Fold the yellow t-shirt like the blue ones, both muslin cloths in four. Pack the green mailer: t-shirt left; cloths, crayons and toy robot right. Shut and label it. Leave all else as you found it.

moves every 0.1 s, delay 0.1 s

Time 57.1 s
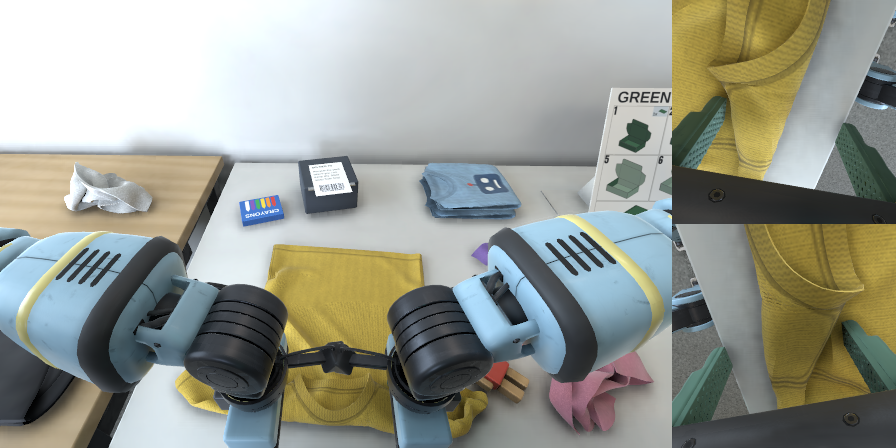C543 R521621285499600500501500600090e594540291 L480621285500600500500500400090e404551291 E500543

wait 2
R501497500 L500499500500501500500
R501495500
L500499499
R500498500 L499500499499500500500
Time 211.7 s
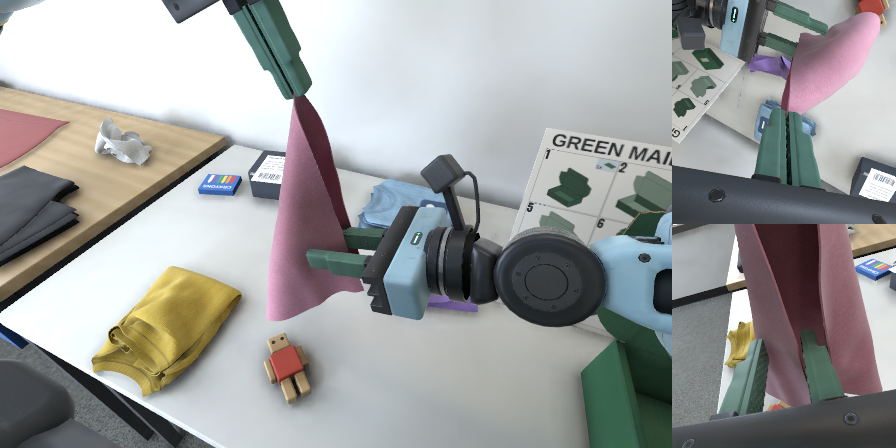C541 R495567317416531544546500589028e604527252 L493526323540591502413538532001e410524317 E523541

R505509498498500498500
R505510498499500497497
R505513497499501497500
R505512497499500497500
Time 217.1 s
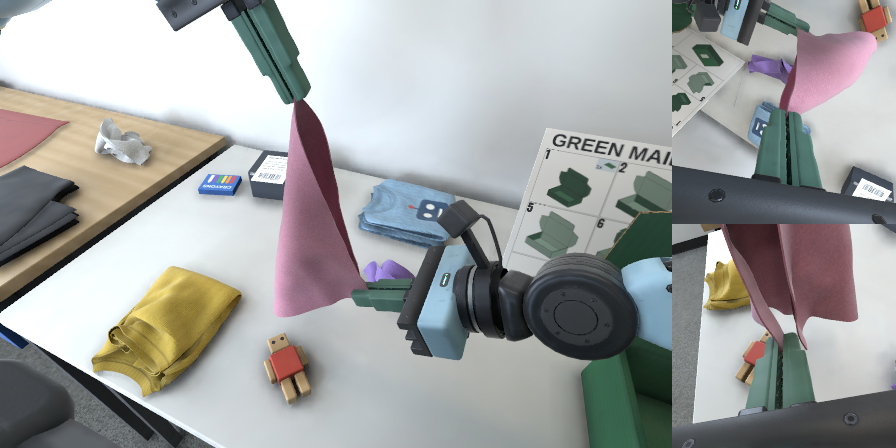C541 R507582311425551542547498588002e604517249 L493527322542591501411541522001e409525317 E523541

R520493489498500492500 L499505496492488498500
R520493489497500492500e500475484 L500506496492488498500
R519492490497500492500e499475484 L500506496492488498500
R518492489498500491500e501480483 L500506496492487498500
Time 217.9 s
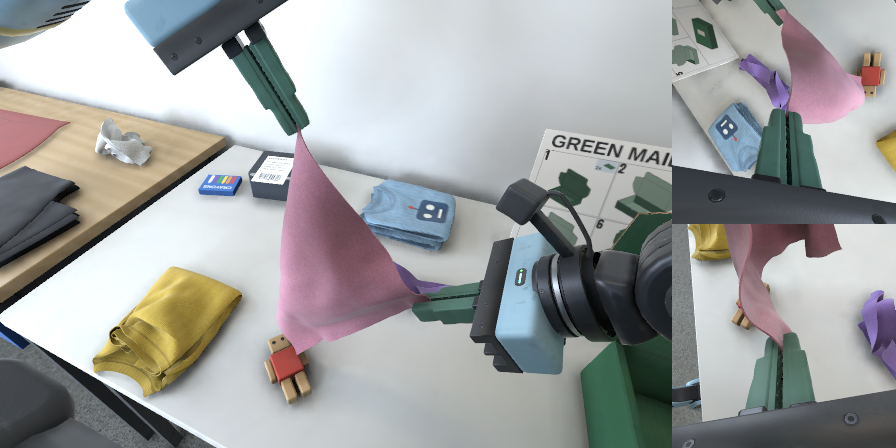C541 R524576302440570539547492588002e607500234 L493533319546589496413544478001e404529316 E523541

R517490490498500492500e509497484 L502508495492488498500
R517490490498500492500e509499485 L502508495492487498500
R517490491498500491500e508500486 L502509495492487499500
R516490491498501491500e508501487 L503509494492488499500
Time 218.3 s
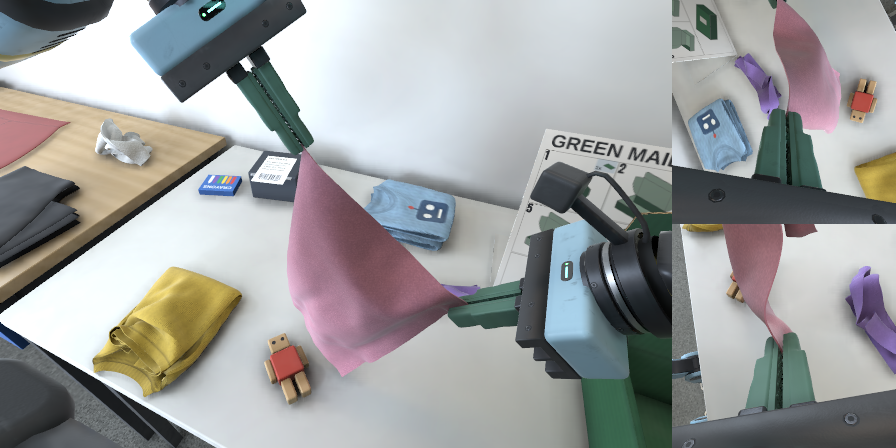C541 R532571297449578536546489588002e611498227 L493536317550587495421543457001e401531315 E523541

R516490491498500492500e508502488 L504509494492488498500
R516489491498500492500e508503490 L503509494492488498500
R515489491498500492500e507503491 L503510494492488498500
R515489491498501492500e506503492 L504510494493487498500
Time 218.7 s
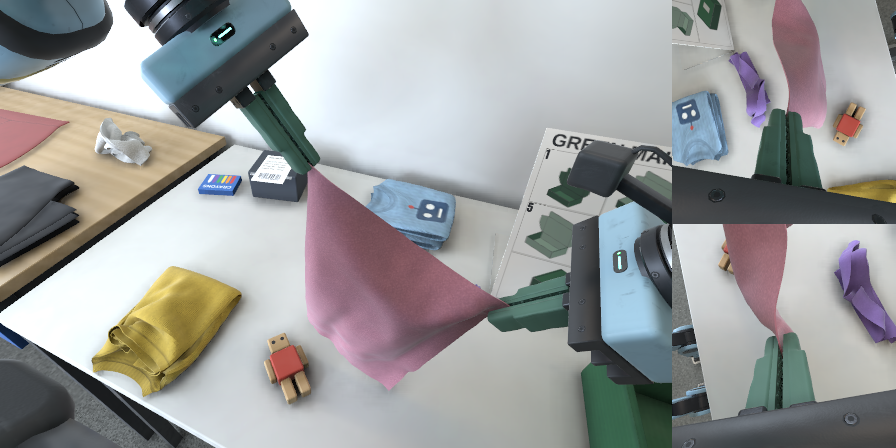C541 R539566293459585534545487588002e614499221 L495540314552585494431538438001e399532314 E523541

R515489492498501491500e505503494 L505510494492487498500
R515488492498500491500e504502495 L505510493492488498500
R514488492498500492500e504503495 L505511493492488499500
R514488492498500492500e503503497 L505510493492488499500
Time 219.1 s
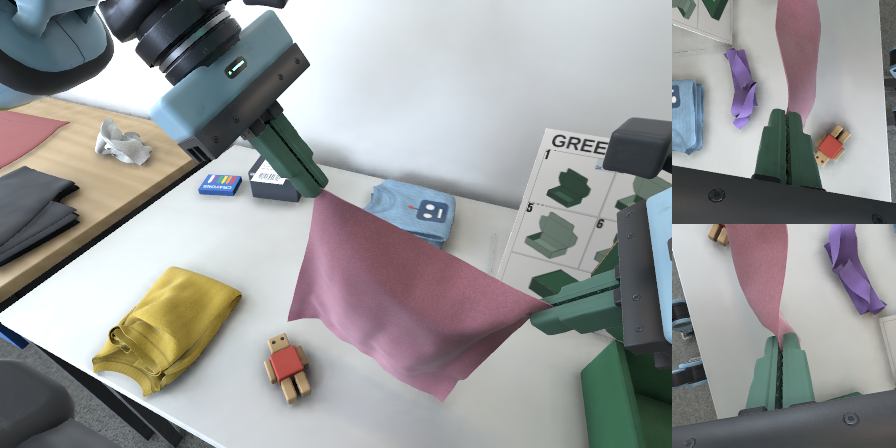C541 R546561289472591531544483588002e617501218 L497545311556583495447531421001e396534313 E523541

R514489493498501492500e503503498 L506510493492488498500
R512488494498501492500e502503500 L506510493493488498500
R510489494498500493500e501502500 L506510494494489499500
R509490495498500494500e500499499 L505508495495491499500
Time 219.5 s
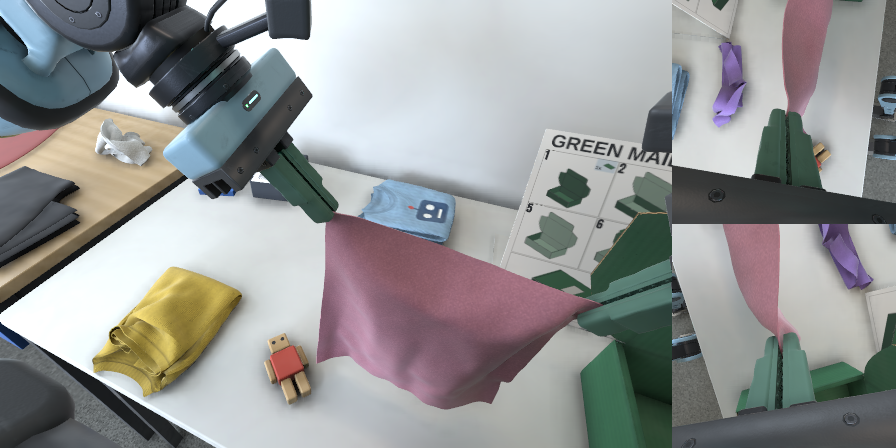C541 R551556286482594529543481588002e618502217 L499549308558581496462523411001e396535313 E523541

R507493496499500495500 L504507495495493499500
R505495497499500496500e500501501 L503505497496495499500
Re501503502 L501503498
R501499500
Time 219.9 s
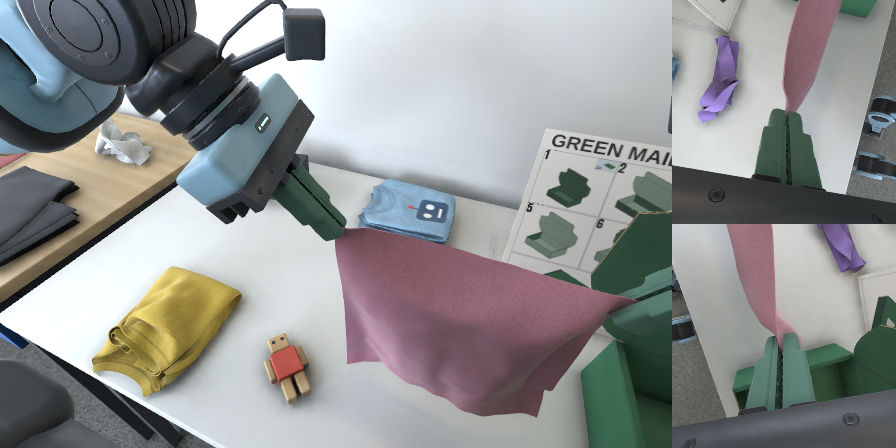C541 R554552284489596527542480589002e618502217 L501552306560580497472517405001e396536313 E523541

hold
hold
hold
L500500500500499500500
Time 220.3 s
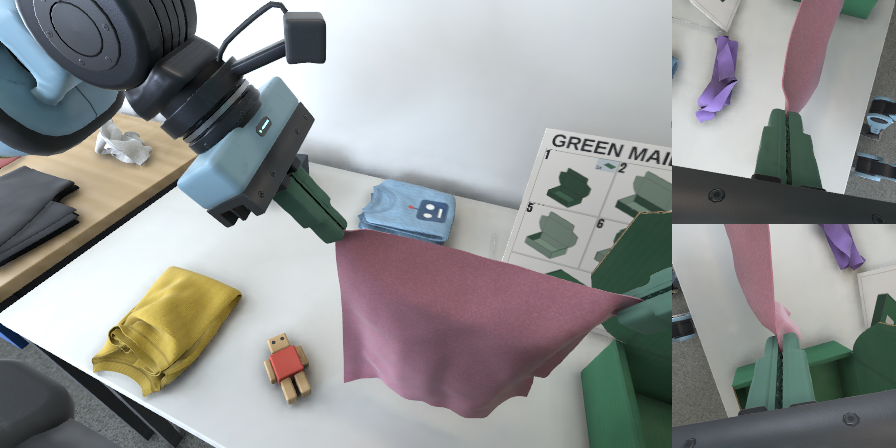C541 R555552284489596526542480589002e618502217 L501552306560580497473517405001e396536313 E523541

E497502
E481511
E454527
E428541
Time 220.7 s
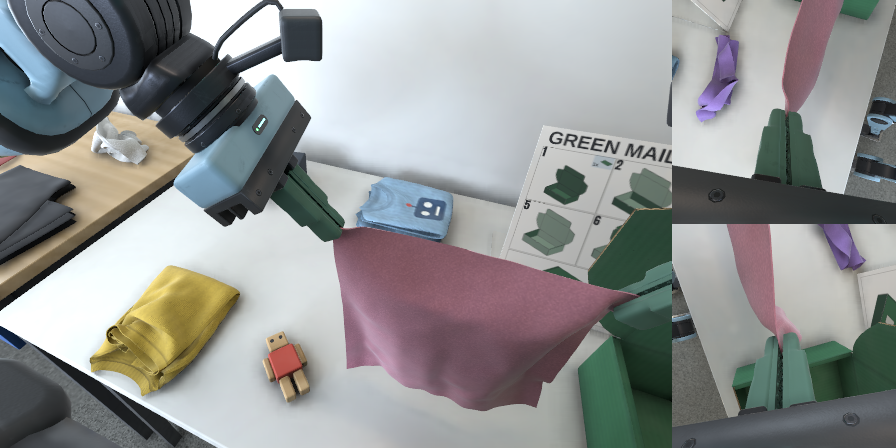C543 R552552286488596526538480590002e619502222 L498552306560580500477517404001e393535309 E521543

E417547
E430540
E457525
hold
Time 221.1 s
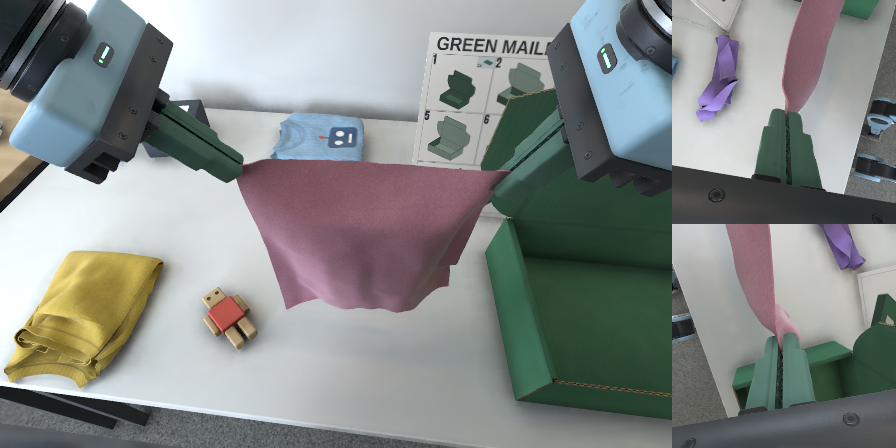C552 R534548301481596521511480597002e615498259 L476548304557580517506517402001e374532277 E504552

hold
hold
hold
hold
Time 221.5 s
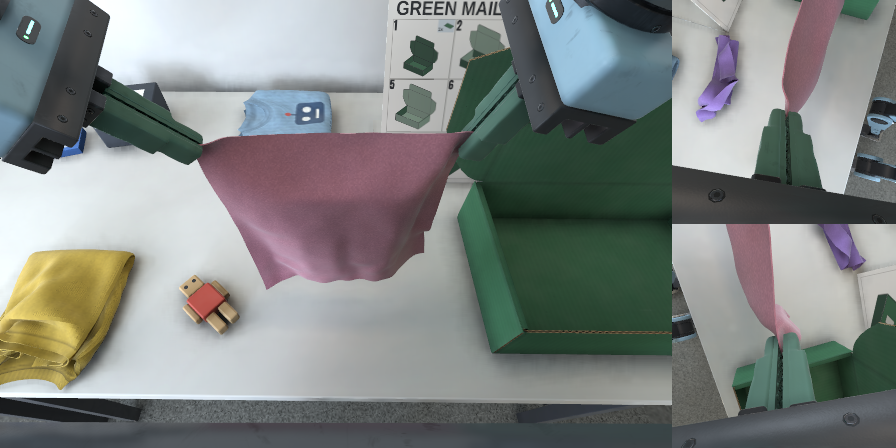C555 R529547304480596520504480598002e613497267 L471548303556580521512517402001e371531269 E500554

hold
hold
hold
hold
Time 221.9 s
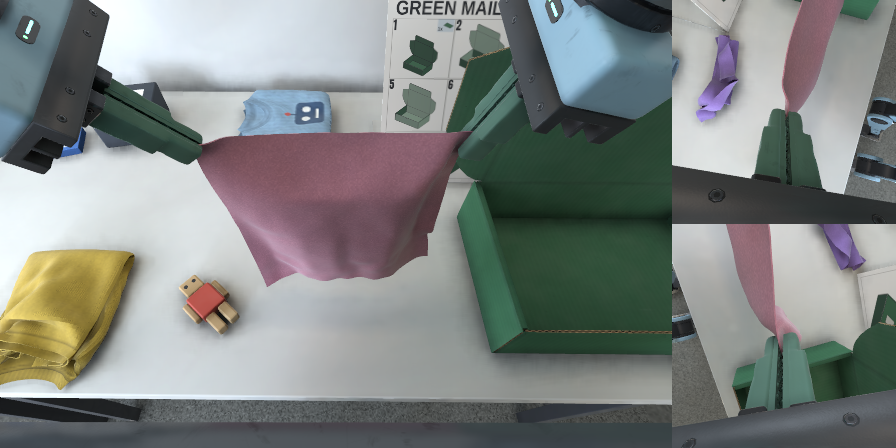C555 R529547304480596520504480598002e613497267 L471548303556580521512517402001e371531269 E500554

hold
hold
hold
hold
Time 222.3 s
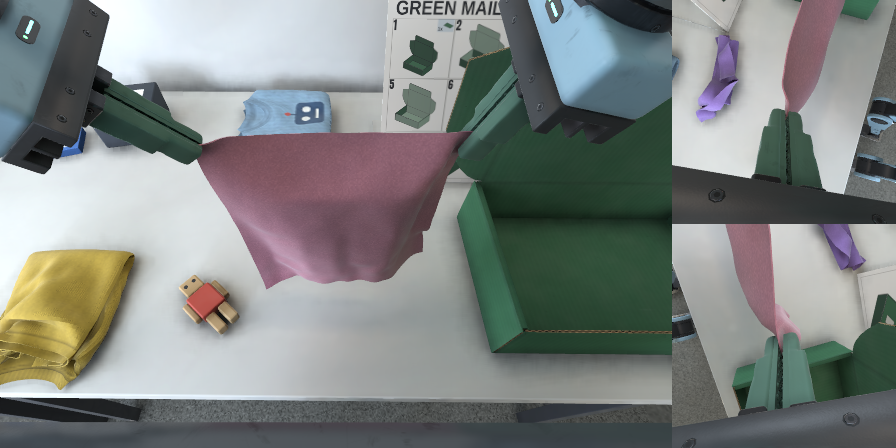C555 R529547304480596520504480598002e613497267 L471548303556580521512517402001e371531269 E500554

hold
hold
hold
hold
hold
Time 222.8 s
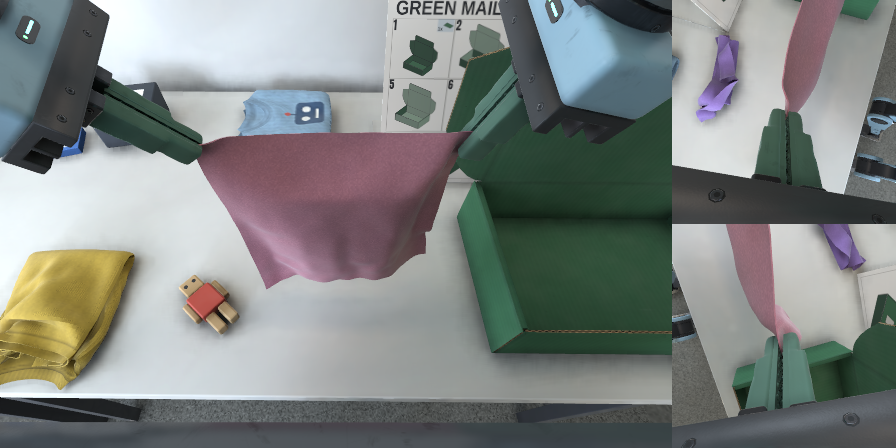C555 R529547304480596520504480598002e613497267 L471548303556580521512517402001e371531269 E500554

hold
R500501495501500499500 L500500496
R501501489501500498500e502503501 L500500490
R501501484501500498500e502506503 L499501485501500500500
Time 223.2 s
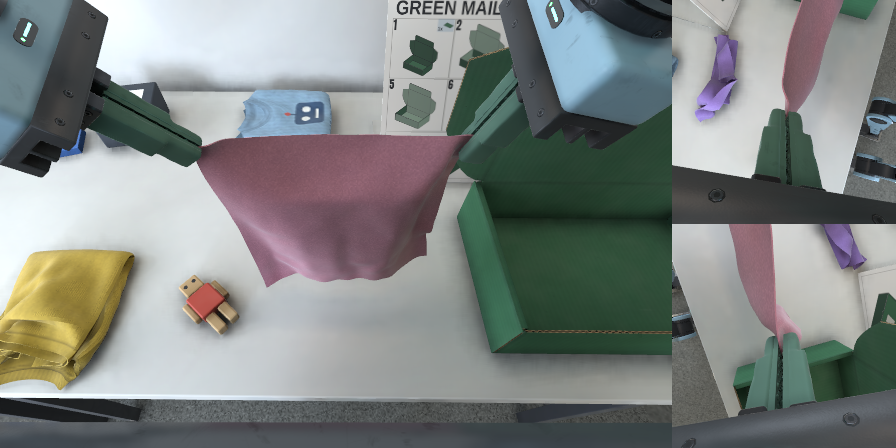C555 R529548301481596521504479598002e613498267 L471548301556580521512517402001e371531268 E500554

R501502483501500497500e502507504 L499502482
R501504482502500496500e500507505 L499503482501499500500
R501506482502500496500e499506506 L499505483501499500500
R501507486501500496500e497504506 L500506486501499500500
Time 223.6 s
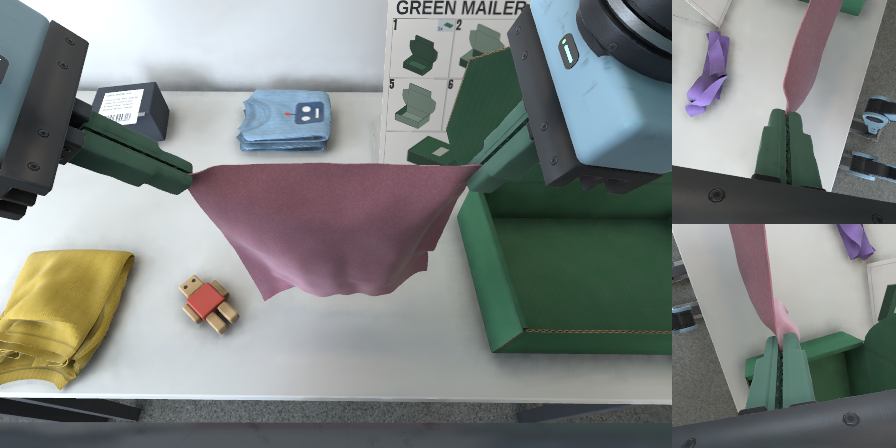C555 R529549295485596523503477597002e614500269 L470549295556580523513518403001e369531265 E500554

R501508491501500496500e496504507 L500508491501499500500
R501511496502500497500e497509509 L500511497502499500500
R500514500503500499500e499514510 L500514501503499500500
R500518504504501500500e500514508 L500518503502498500500
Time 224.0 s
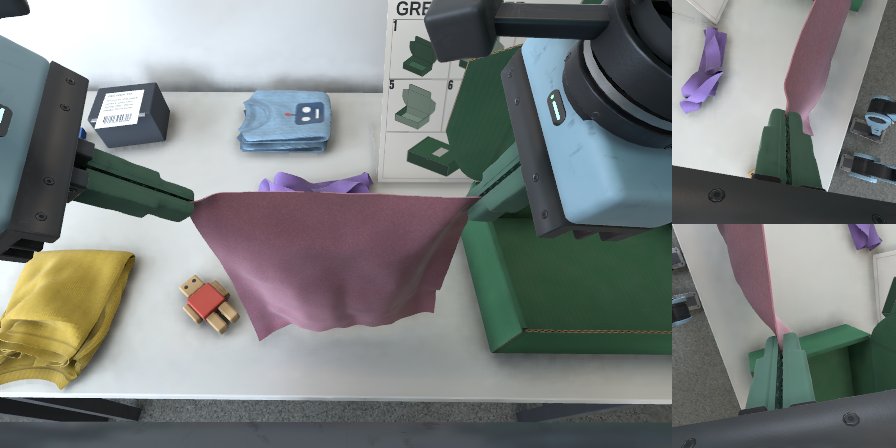C555 R529554292490596526502474597002e613505273 L470554292556579526515522404001e367533263 E500554

R500519505504501500500 L500518505502498500500
R500517507503500500500 L499517508503498501500
R500515509503500500500 L499515510503498500500e499504498
R500514512503500500500 L500514511502498500500
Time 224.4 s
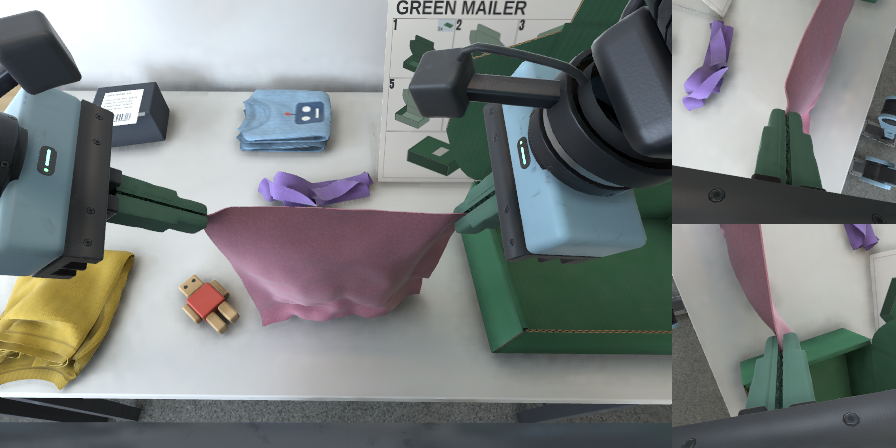C555 R529561294490595530503470595002e613508275 L470560294554578530517525405001e366535263 E500554

R499513513503500500500 L500514512503498500500
R500513515503500500500 L500513515503498500500
R500512516504500500500 L499512516502498500500
R500512516504500500500 L500512516502498500500
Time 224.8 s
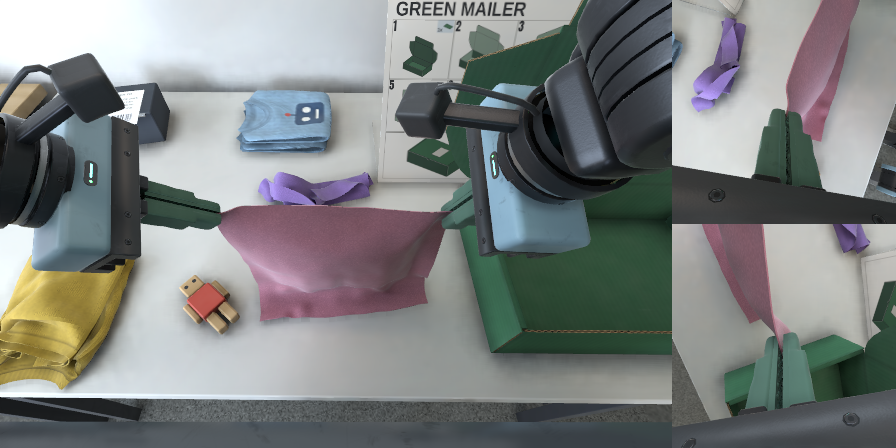C555 R529567300490593535503466594002e612512277 L470567300554577535520528406001e366538263 E500554

R499512516503500500500 L500512516503498500500
R500512515503501500500 L499513515503498500500
R500513514503501500500 L499513514502499500500
R500513514503500500500 L500513514502499500500
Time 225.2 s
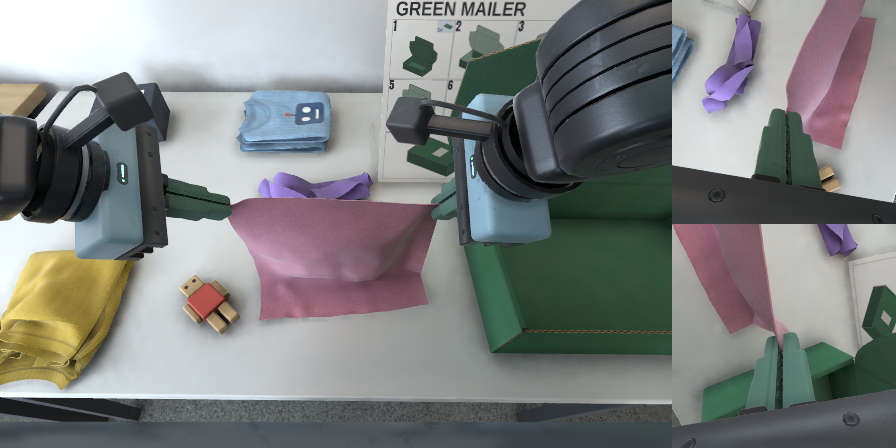C555 R529572307491592539504461592002e612515279 L470572307553576539523532408001e367541264 E500554

R500512514503500500500 L500512515503498500500
R499512514503500501500e499504502 L500513514503498500500
R499512514503500501500e497506503 L500512514502498500500
R500512514503501500500e498508504 L499512514502498500500
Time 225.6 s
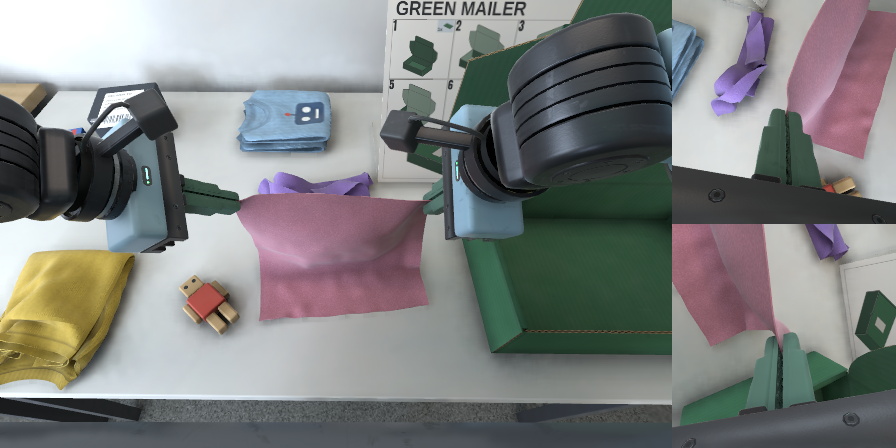C555 R529578314490590543504457590002e611519281 L470578314552574543525535410001e369545266 E500554

R500513514503501500500e498508504 L499512514503498500500e502504502
R500513514503500500500 L500513514
R500512513 L500512513
R500511511501500500500 L500512511501499500500
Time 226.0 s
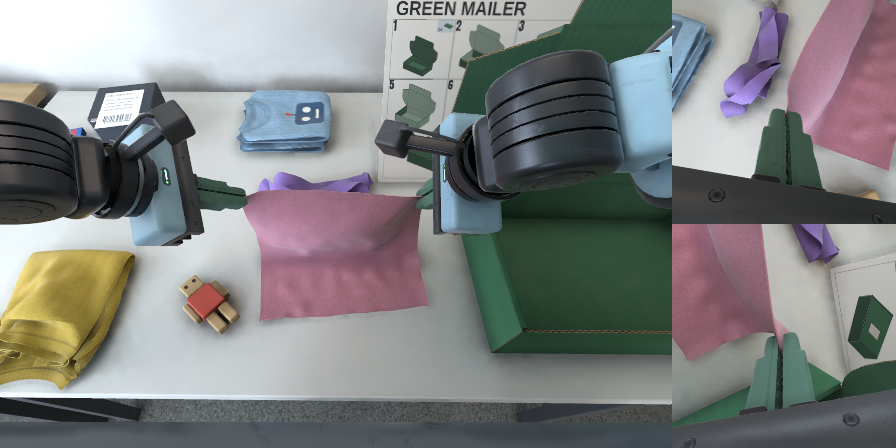C555 R529583320491588546504454589002e610522282 L470583320551573546526537411001e369547267 E500554

R500509510 L499510509
R500508507 L499508507
R500506506501500500500 L500505506
hold
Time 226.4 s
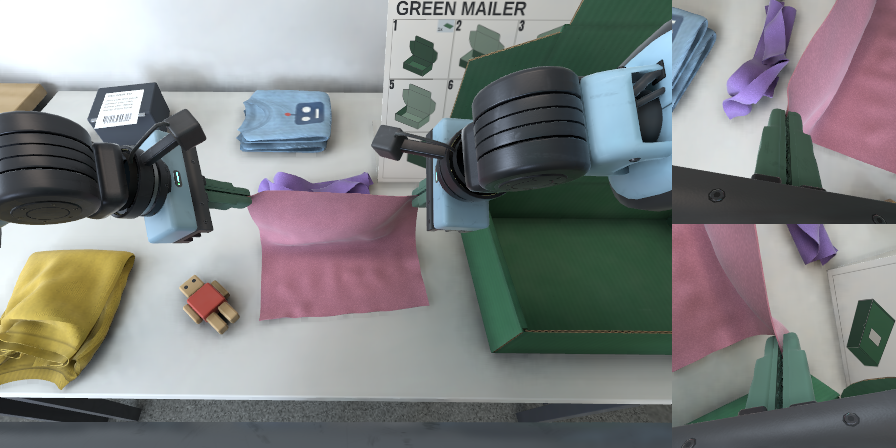C555 R529587324491588547504453588002e609525283 L470587323551572547527538412001e370549268 E500554

L500501501
hold
hold
hold
R501498498500499499500 L501498497500499501500
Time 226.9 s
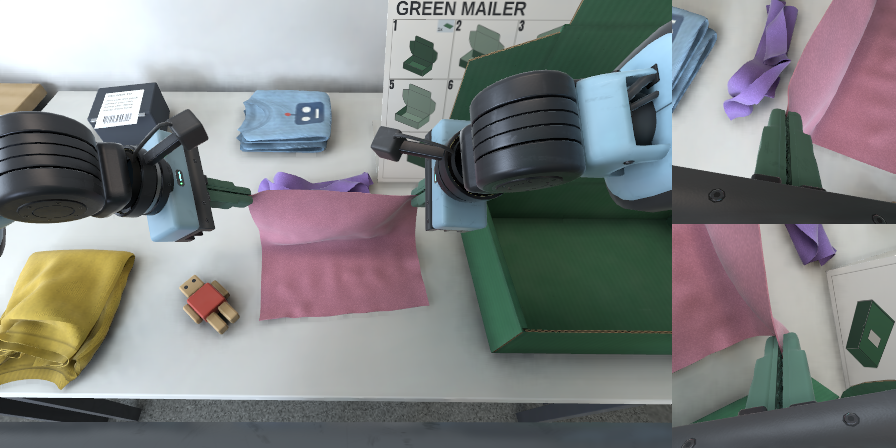C555 R529588324491588547504453588002e609525284 L470588324551572547527538412001e371550268 E500554

R501497496500498497500 L501497494499498502500
R502496493500497496500 L502496491498498503500
R502497491500497495500 L503496489497497503500
R503499490501497495500 L504499487497497504500
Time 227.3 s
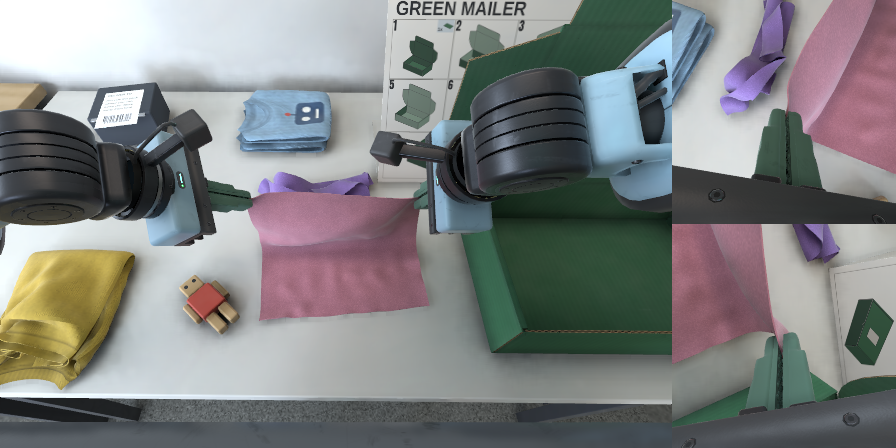C555 R530586322493588547499453588002e609524284 L471586321547575547528537412001e371549269 E500554

R503502488501498495500 L503502485498498506500
R503505487501499495500 L504506484499500506500
R502509487500499496500e494498503 L504509484499500506500
R502512487500500496500 L503512484499500506500
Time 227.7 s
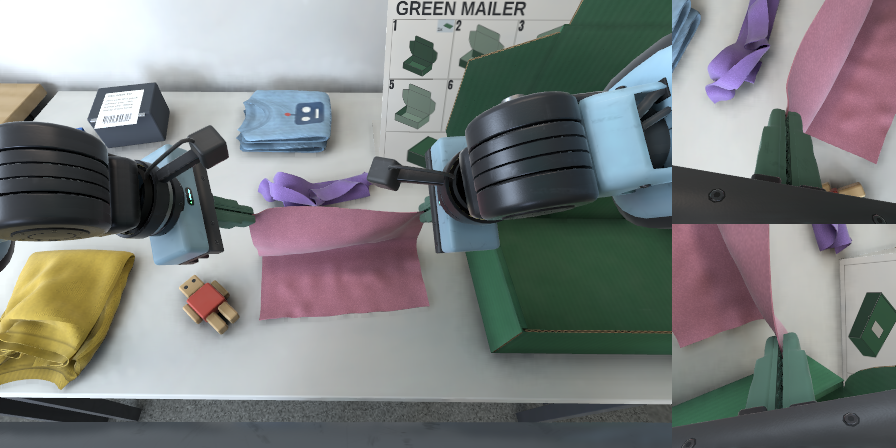C555 R531588316499588548493452588002e607523284 L472588313539580545527537411001e375549273 E500554

R503513488501500496500 L503513485499500506500
R503514488501500496500 L503514486499501506500e508501509
R503513489501500497500 L503513487499501506500
R502513490501500497500 L502513488499500505500
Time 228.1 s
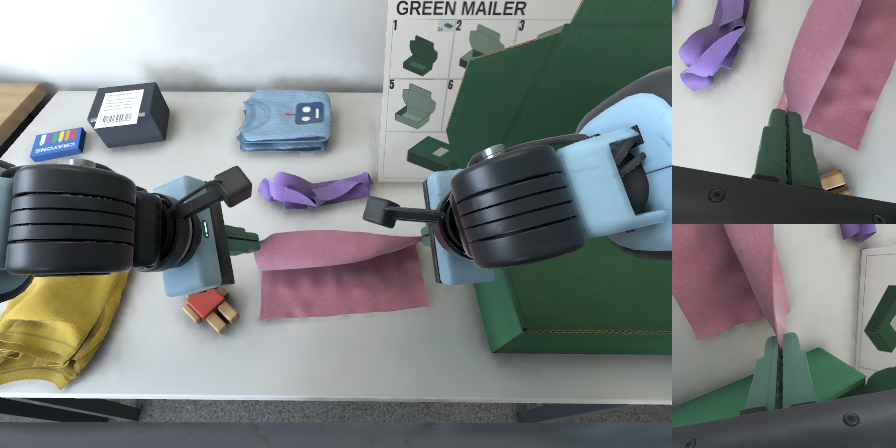C555 R532594311504587549491451587002e605524286 L474594307532584544522539411001e379549277 E500554

R502514490 L502514488499500505500
R502515491500500497500 L502515488499500505500
R502515491500500497500 L502516489499500504500
R502516492501500497500 L502516490499500504500
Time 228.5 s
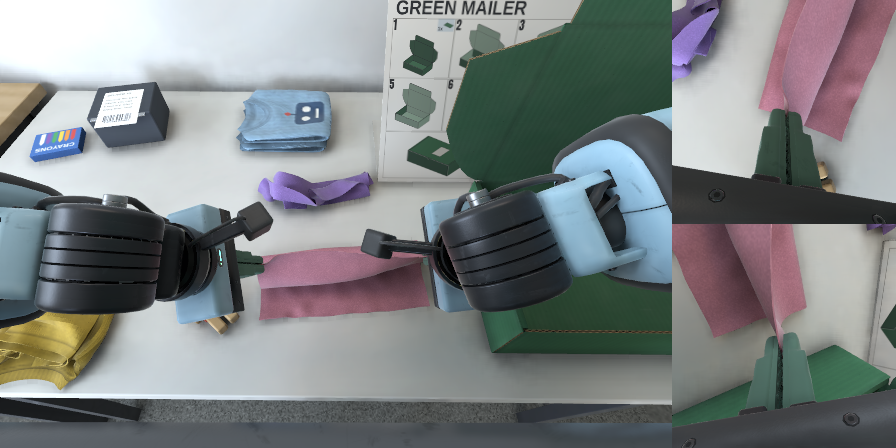C555 R533599307507587549489451587002e603527288 L474599303527586543520539410001e382552279 E500554

R502516493501500498500e493506505 L502516490499500504500
R502516493500499498500e493507504 L502515491499500504500e509507506
R502515493500499498500 L502516492499500503500
R501514495500500498500 L502514494499500503500
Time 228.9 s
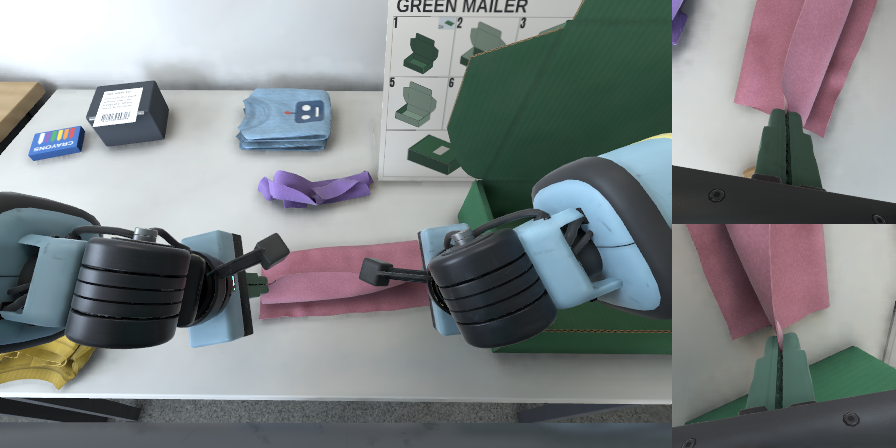C555 R534606304510586550487451586002e600531290 L475606299522588542517539410001e385556282 E500554

R501514496 L501514494
R501510497500500499500 L501510496500500501500
R501507498 L500508497500500501500
hold
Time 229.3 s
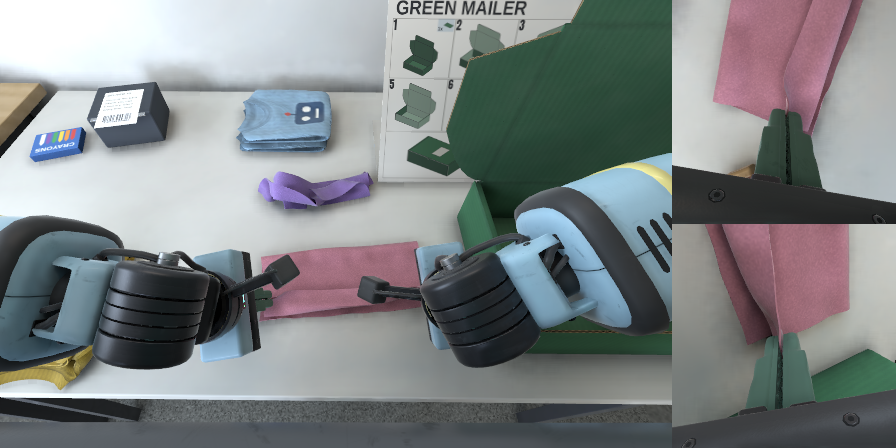C555 R534612302511586550486451586002e598535292 L476612296519589541516539409001e388560283 E500554

R500501499 L500501500
hold
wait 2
R500496500500500499500 L500496500
R500492501 L500492501
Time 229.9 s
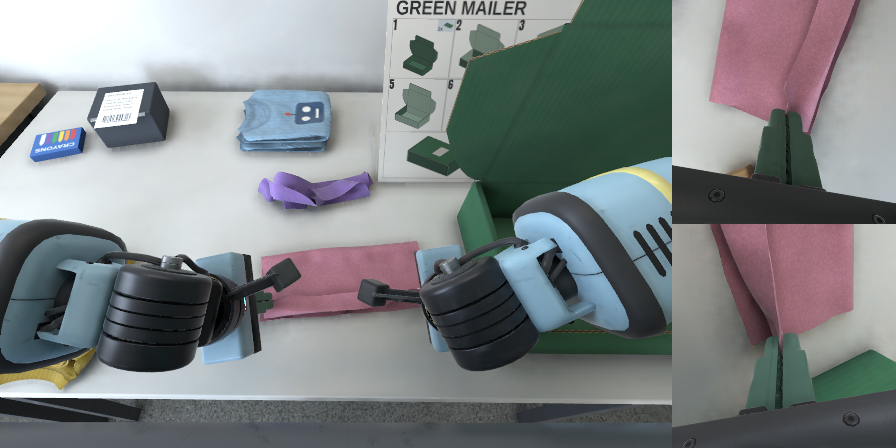C555 R534612302512586550486452586002e598535292 L476612296519589541516539409001e388560283 E500554

R500489501501500499500 L499488502
R500486502 L499486503500501499500
R499483503501500499500 L499483504
R499482505e499486498 L499482505501500499500
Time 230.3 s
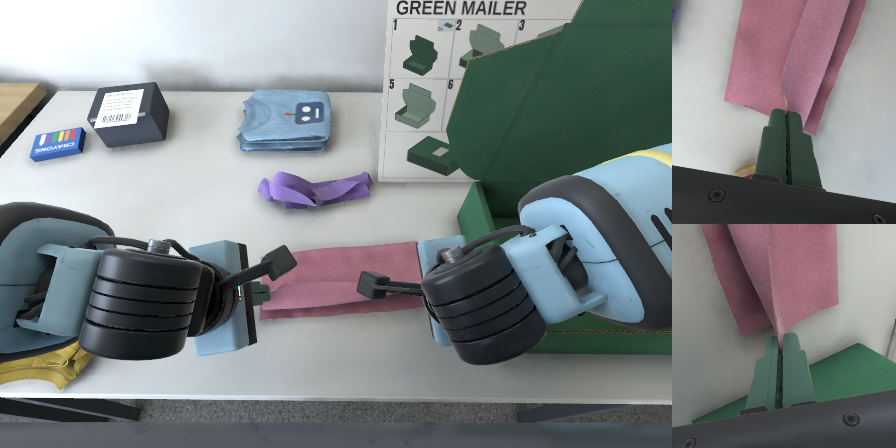C555 R534606303513585551486451586002e598531291 L475606297520589541516539409001e387556283 E500554

R499483506501499499500e499485498 L499482507501500498500
R500484507501499498500 L499483509501500498500
R499484509502499498500 L499483511501499498500
R499483512503500498500 L499483512502499498500
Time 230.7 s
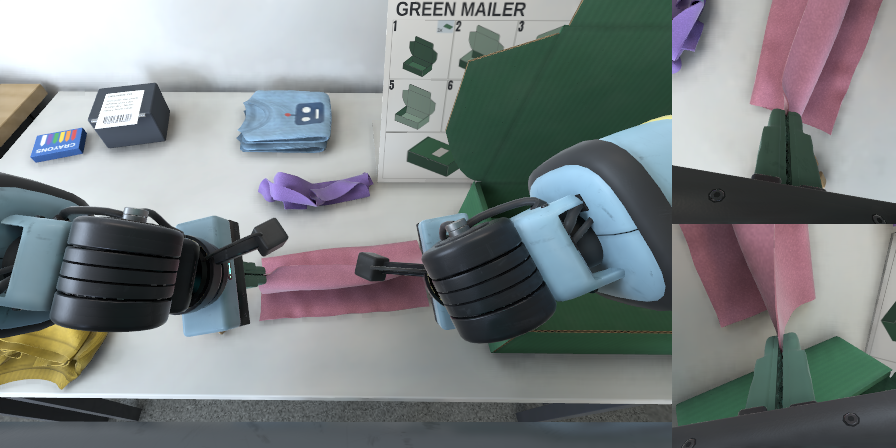C555 R534599306514584552483450585002e598526291 L475598301522588543517540410001e385552282 E500554

R499483515504500498500 L499484515502500497500
R498485517504499498500 L498485517502500497500
R498487518504499498500 L498487518502499497500
R498490519504499498500 L499490519502499497500e497492498
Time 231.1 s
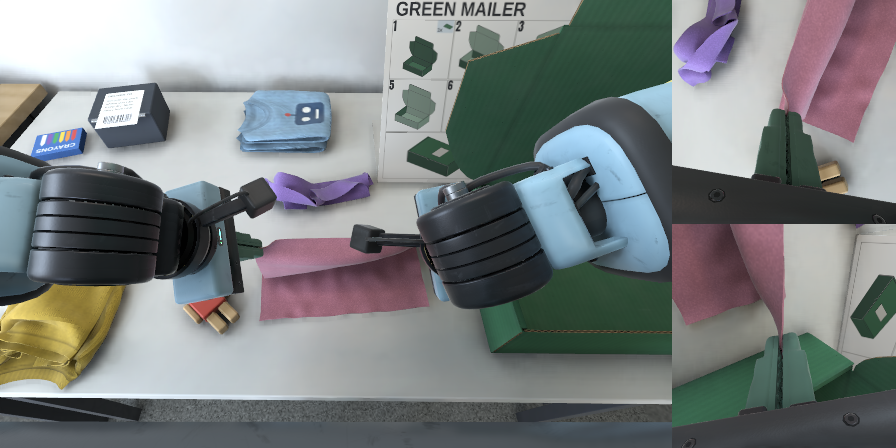C555 R533592313516581557481446582002e597522290 L474592308526585545520541411001e383549281 E500554

R498494520504499498500 L498494520502499497500
R498498520504499498500e496495501 L497498520503499497500
R498500521505499498500 L497500521504499497500
R497500521505499498500 L498501521503499497500
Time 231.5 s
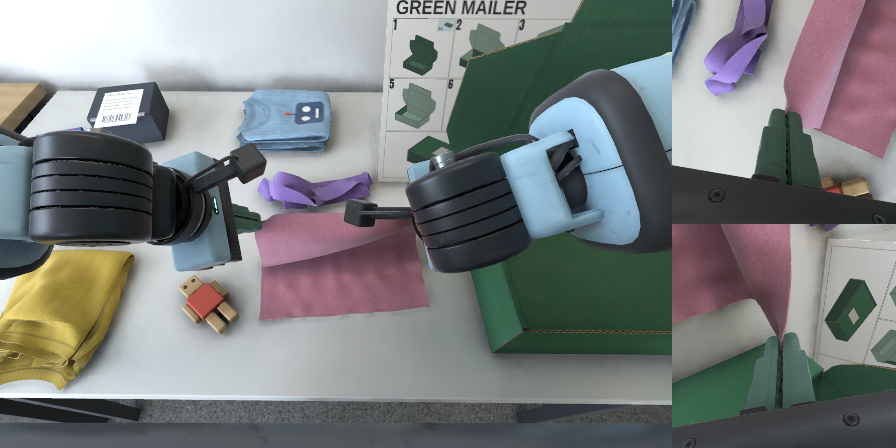C555 R533590320518577561479442579002e596520290 L474590316528583548522543413001e381547279 E500554

R497501521505499498500 L498501521503499497500
R498503520505498498500 L497502520504499497500
R498505517505498498500 L497504518504498497500
R498507514504499498500 L498507516503498497500
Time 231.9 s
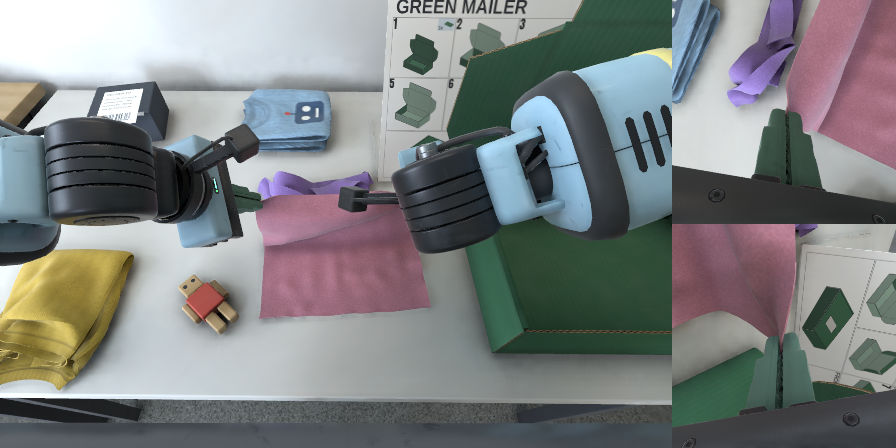C555 R532590329519572567475438574002e593521291 L473590325531579553526547415001e380549278 E500554

R499510512503499499500 L499511513503499498500
R499511509503499499500 L499512510503499498500
R500510507 L500510507
R500508505502500500500 L500507505501500499500
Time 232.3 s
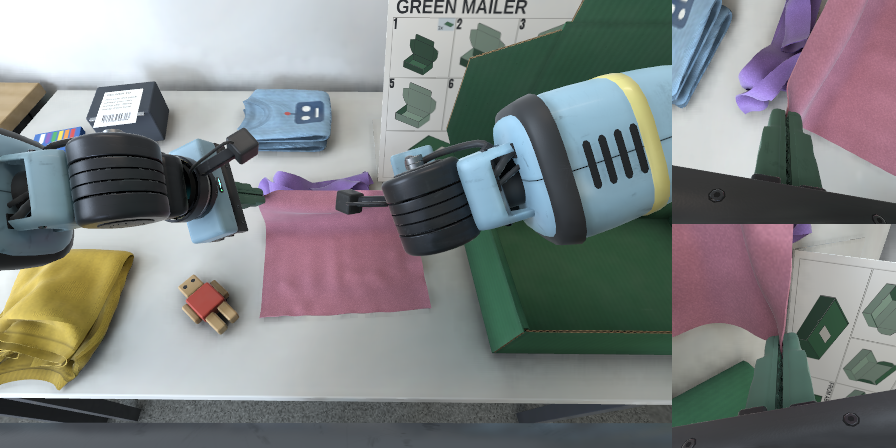C555 R531595334520568570473435571002e591525293 L472595330533576557529549418001e380553277 E500554

R500505502 L500505502
Le501497500
L500500500
hold
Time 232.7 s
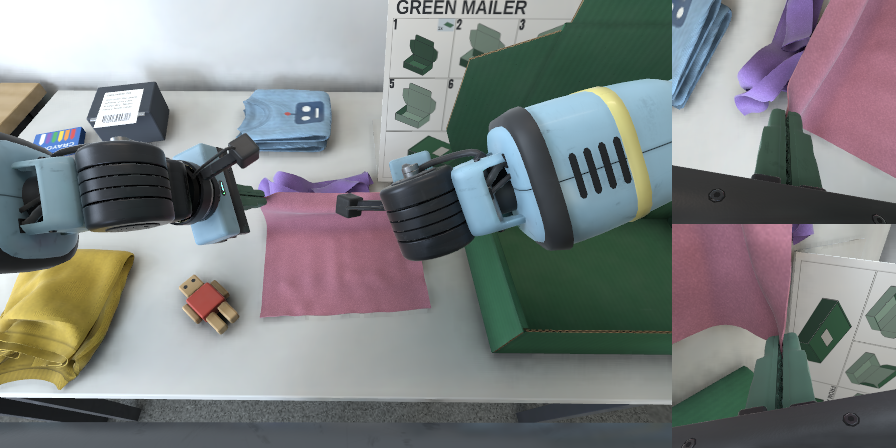C555 R531597335520568571473434570002e590526294 L472597331533575557529549418001e380553277 E500554

hold
hold
hold
R500499497499500500500 L500499497
R501499494 L501499493500500501500
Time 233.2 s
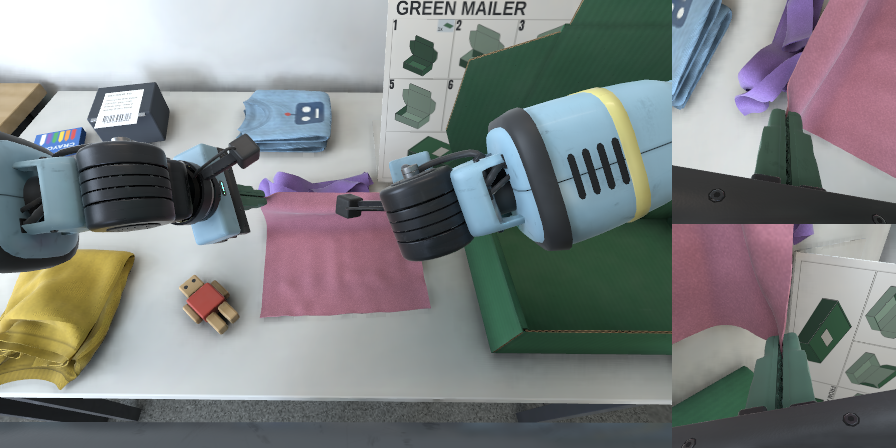C555 R531597335520568571473434570002e590526294 L472597331533575557529549418001e380553277 E500554

R503498491499501501500 L501499490
R504499488498501502500 L502499488499500501500
R504499485497501503500e506497497 L502499486499501502500
R503500484497501502500 L502500484499501502500
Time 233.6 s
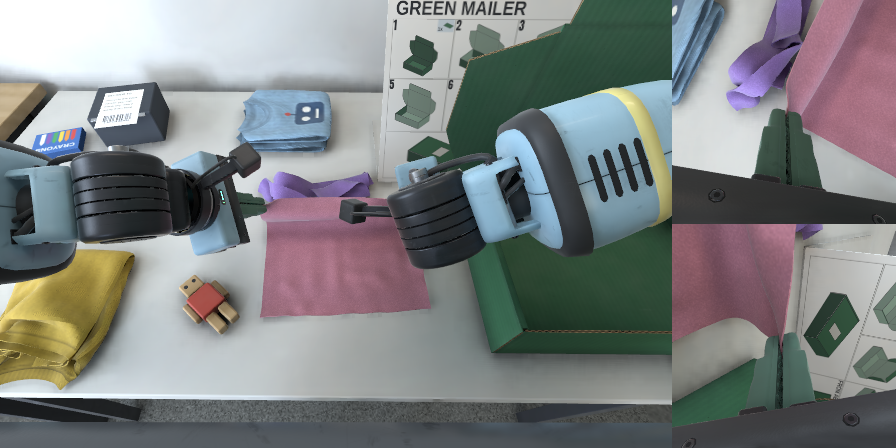C555 R533597330518571568476436573002e593526293 L473597326532576556528549417001e380554277 E500554

R503501483497501502500 L502501483498501502500
R503503482497501502500 L502503482497501503500
R503502482497501502500 L503502482497501504500
R502505482496501502500 L502504482497501504500
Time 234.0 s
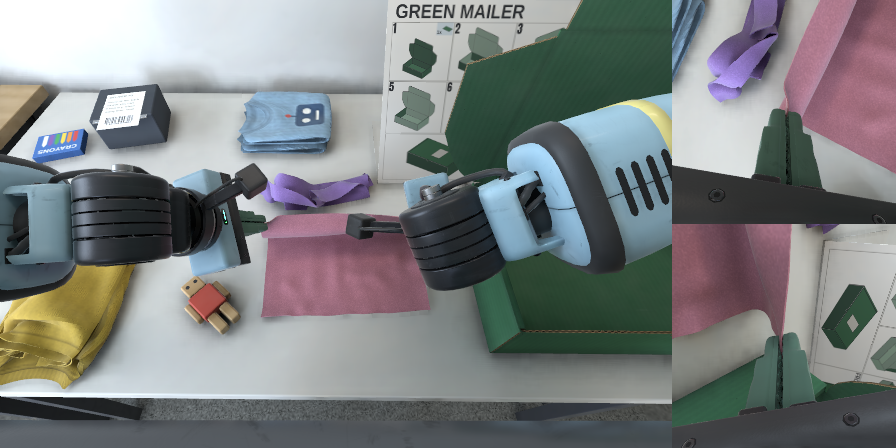C555 R534598322517574565479438576002e595527292 L474598318529580553524547415001e381554278 E500554

R502507482496501502500 L502507483497501504500
R502508483496501502500 L502509483497501504500
R502508483496501502500e501502500 L502509483497501504500
R501508483496501502500 L502509483497501503500e506502506
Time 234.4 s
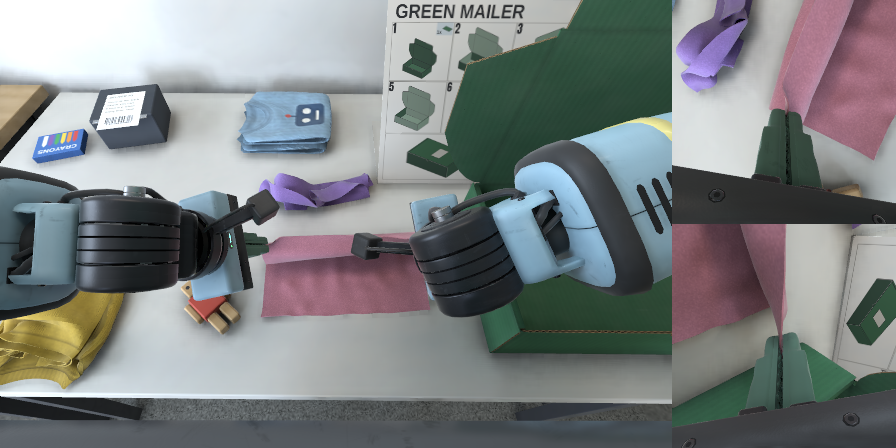C555 R534601314516578560482442580002e597528291 L474601310525583549520545413001e383555280 E500554

R501508484496501501500 L501509484497501503500e505503504
R502509485496501501500 L501508486498501503500e505503503
R502512485496501501500 L502511485497501502500
R501511485497501501500 L501511486497500502500
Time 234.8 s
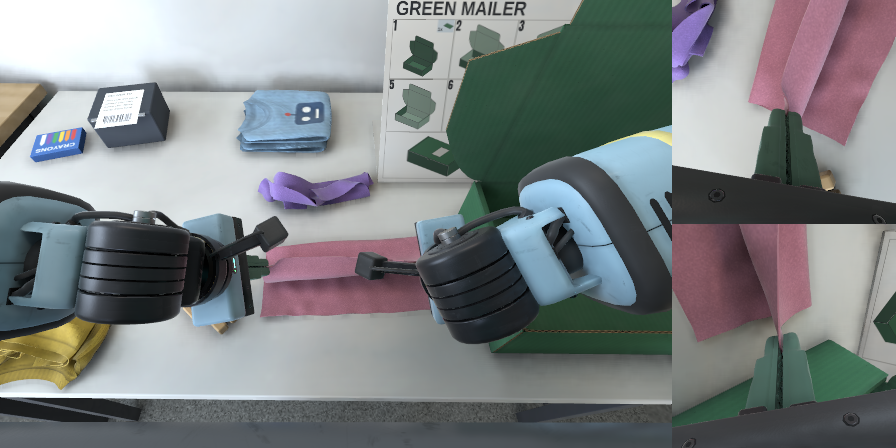C555 R535605307515582556484446583002e597530291 L475605303523586545517542411001e385556281 E500554

R501512485497501501500 L501512486497500503500
R501512486496500501500 L501512486
R501511488496500501500 L501511488498501502500
R501509490497501501500 L501510491
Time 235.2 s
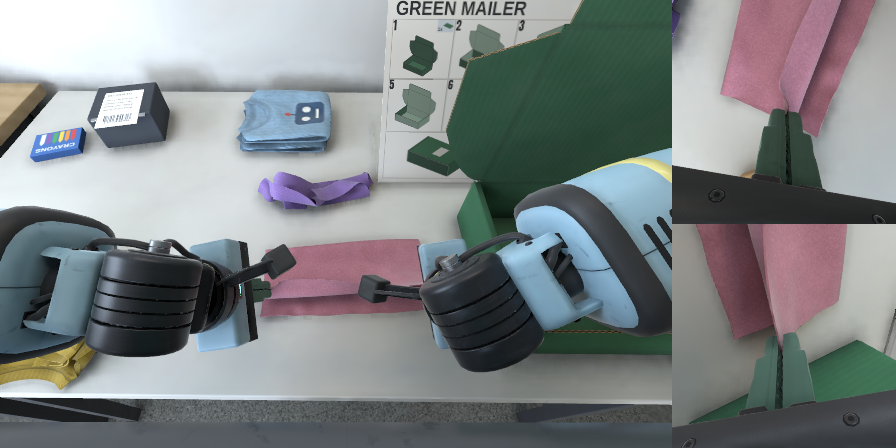C555 R535610301514585551485450586002e597534292 L475610298520588542515540410001e387559282 E500554

R500508493 L501508493499500501500
R500506495499500500500 L500506495499500501500
R500503497499500500500 L500503497
hold
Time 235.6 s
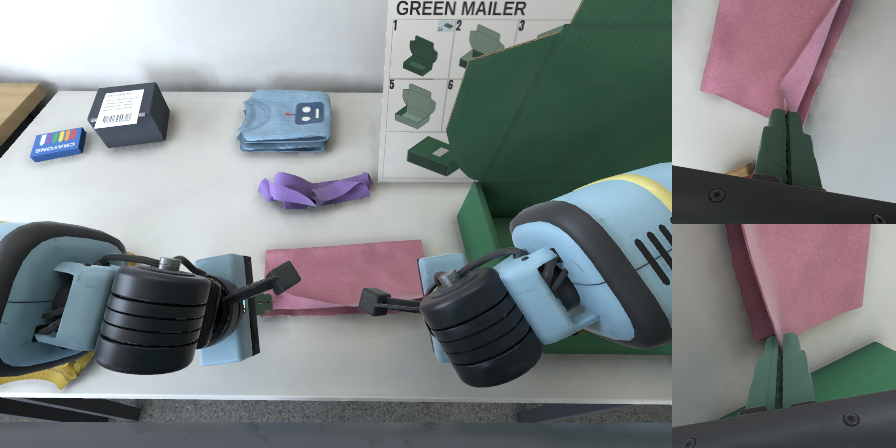C555 R535612299514586550486452586002e597536292 L475612295519589541514539409001e388561282 E500554

hold
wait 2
R501504500499500501500 L500504500497501502500
R501507500498500501510 L500507500494501504510
R500506499498501500508 L500505500494501504509
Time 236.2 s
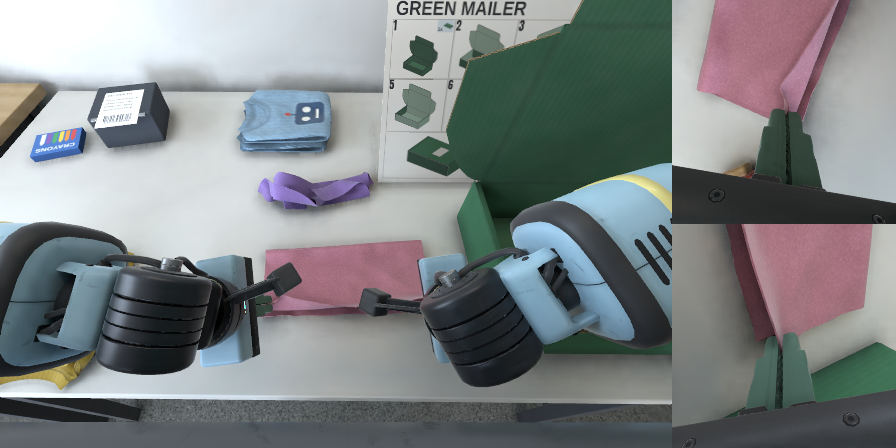C555 R535613299513586549487452587002e597537292 L476613295518590539513537408001e389561282 E500554

R500502498498501500505 L500503498494501503507
R500501496495501500500 L500502496493501502500
R500501494492501500503 L500502494492501502504
R500501492490501500500 L500502491490501502500
